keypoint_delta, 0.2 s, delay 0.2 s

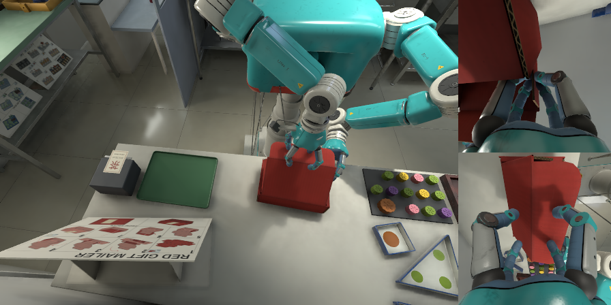R 182 544 318, -2 99 -10, 83 7 56, 65, tips 0 -39 123, 42 0 124, 0 39 123, -40 0 123. L 288 631 291, -32 14 -94, 81 55 -19, 1, tips 0 6 122, 9 0 124, 0 -8 122, -9 0 123. Base. Camera 732, -3 85 52, 100 4 0

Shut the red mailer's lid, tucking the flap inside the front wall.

R500515498496501499504501504t500500500i497500500m500500500r500500500 L499499500498498501505503499t502491494i482501488m505513493r515501492 B500500500
